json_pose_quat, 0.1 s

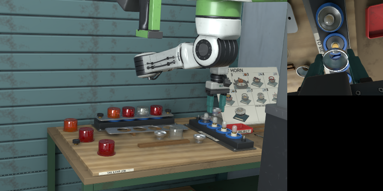R 668 -259 123, 0 0 -100, 0 -100 0, 49. Base. Camera -745 737 511, 89 -41 -20, -41 -91 5
{"arm": {"position": [0.668, -0.259, 0.123], "rotation": [0.001, 1.000, -0.001, 0.001], "gripper": 0.049}, "base": [0.000, 0.000, 0.000]}

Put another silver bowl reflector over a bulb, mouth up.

{"arm": {"position": [0.668, -0.259, 0.121], "rotation": [0.000, 1.000, -0.001, 0.002], "gripper": 0.044}}
